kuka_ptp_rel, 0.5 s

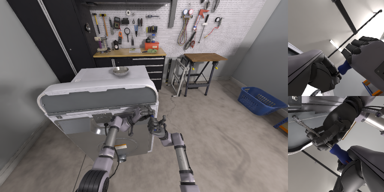R joints 27 -2 70 147 -79 98, 570 -68 971, 11 -11 99, -2 99 11, 16, tips 7 8 124, 21 41 66, 5 38 63, -11 37 62, -27 38 57. L joints 46 -4 47 122 -77 -95, 638 -57 905, 18 -98 -3, 0 3 -100, 0, tips 14 -47 122, 21 -50 125, 5 -47 124, -11 -47 122, -30 -56 109. Torso joints 262. Base. Head 0 40. Camera 244 -1 1385, 77 0 -64, 0 -100 0

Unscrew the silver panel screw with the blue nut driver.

R: PTP_REL {A1 9.74, A2 -2.39, A3 -21.83, A4 11.72, A5 -20.66, A6 -14.22}
R: GRIP(20.1)
R: SET_index({index_x -0.1, index_y 2.2, index_z 3.8})
R: SET_middle({middle_x 0.0, middle_y 3.6, middle_z 8.0})
R: SET_ring({ring_x 0.0, ring_y -1.4, ring_z -2.6})
R: SET_little({little_x 0.8, little_y -6.0, little_z -7.0})
L: PTP_REL {A1 0.11, A2 -0.06, A3 -0.21, A4 0.01, A5 -0.02, A6 -0.12}
L: GRIP(0.2)
L: SET_little({little_x 0.2, little_y 1.0, little_z -0.8})
